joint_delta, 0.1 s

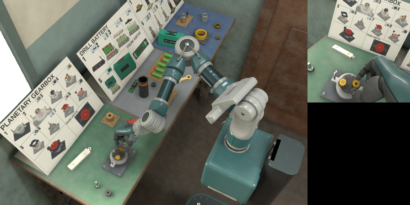R joints 100 29 -108 125 -134 69 -60, 470 68 91, 3 34 -94, 100 -7 1, 11, tips 16 27 124, 15 63 126, 7 44 66, -10 41 59, -21 41 53. Torso joints 667. Base. Camera 39 548 1265, 29 -51 -81, -88 -47 -2

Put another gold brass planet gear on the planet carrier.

R495499497500492500504489t501505499i500494498m500500500r500500500l500500500 B500500500
